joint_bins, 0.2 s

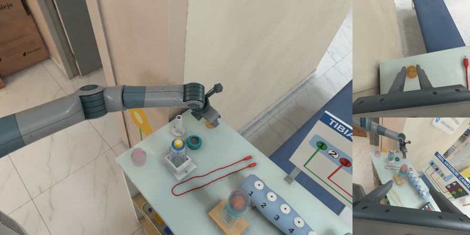R joints -16 68 72 127 -70 91 -23, 401 -476 355, 69 43 -59, 68 -67 30, 128. L joints 71 7 -67 64 -135 78 44, 838 3 35, 47 -7 -88, -13 -99 0, 35. Torso joints 638. Base. Camera 254 -329 878, 46 42 -79, 69 -72 2

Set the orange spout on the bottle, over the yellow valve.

128 127 128 128 128 128 127 255 129 139 134 157 137 141 117 2 129 128 128 128
